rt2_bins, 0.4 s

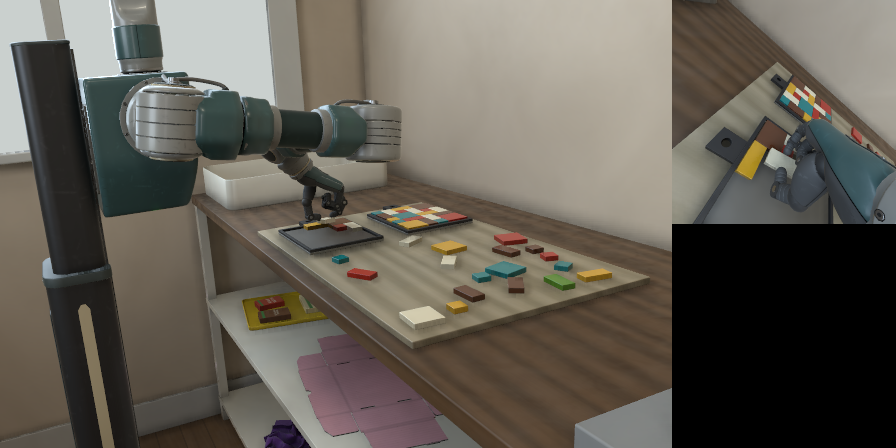R 437 186 43, 0 1 -100, 100 0 0, 11, tips 18 29 107, 18 64 108, 7 45 63, -10 43 56, -22 41 51. Base. Camera -97 -1101 400, 38 89 -25, 91 -41 -7

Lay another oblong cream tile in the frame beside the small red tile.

0 128 128 126 137 129 127 255 128 128 128 128 128 128 128 128 128 128 128 128 128 128 128 128 128 128
